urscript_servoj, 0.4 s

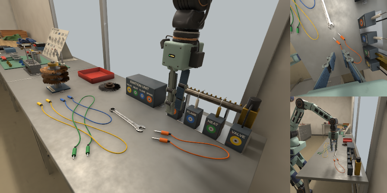R joints 5 29 -6 92 3 60 -100, 542 -89 163, -1 0 -100, 100 -4 -1, 28. Torso joints 369. Base. Camera 182 -295 390, 66 60 -45, 69 -72 5
servoj([0.0955, 0.5059, -0.1043, 1.6009, 0.0579, 1.0481, -1.7508])
rq_move(203)
set_torso([0.369])
set_base([0.000, 0.000, 0.0000])

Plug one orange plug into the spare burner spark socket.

servoj([0.1137, 0.6866, 0.0305, 1.5703, -0.0217, 0.8885, -2.1214])
set_base([0.000, 0.000, 0.0001])
